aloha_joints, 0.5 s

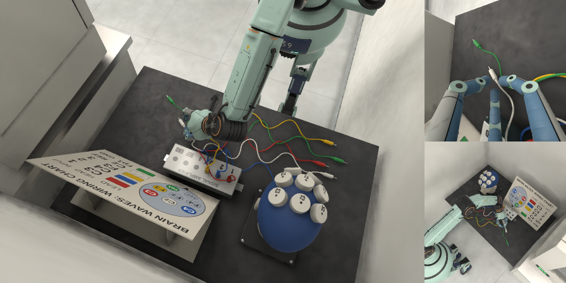R joints 5 59 73 -44 63 -43, 529 -207 47, -24 -61 -75, 31 69 -66, 17, tips 0 -18 147, 14 8 146, -14 8 146. Torso joints 287. Base. Camera 897 37 839, -39 -17 -91, -39 92 -1
[0.087, 1.025, 1.271, -0.767, 1.106, -0.756, 0.12, 0.000, -0.018, 0.147, 0.014, 0.008, 0.146, -0.014, 0.008, 0.146, 0.287, 0.000, 0.000, 0.000]

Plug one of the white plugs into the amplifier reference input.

[0.003, 1.039, 1.321, -0.939, 1.174, -0.684, 0.13, 0.000, -0.018, 0.147, 0.015, 0.009, 0.147, -0.015, 0.008, 0.146, 0.287, 0.000, 0.000, 0.000]
